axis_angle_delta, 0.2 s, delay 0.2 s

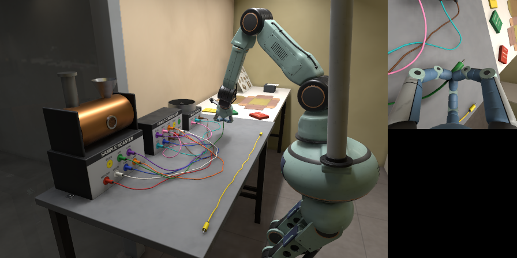R 442 -296 89, 26 -61 -74, -75 -61 24, 2, tips 0 -9 132, 7 4 129, -7 6 133. Base. Camera 4 1033 534, 40 -85 -34, -91 -42 -1

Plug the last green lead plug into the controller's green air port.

position: 2.0 4.0 2.6; rotation: 0.08 -0.18 0.98 17.0; gripper: 0.0; thumb: 0.0 0.5 -0.3; index: -0.2 -0.1 -0.1; middle: 0.6 -0.5 -0.4
base: 0.0 0.0 0.0
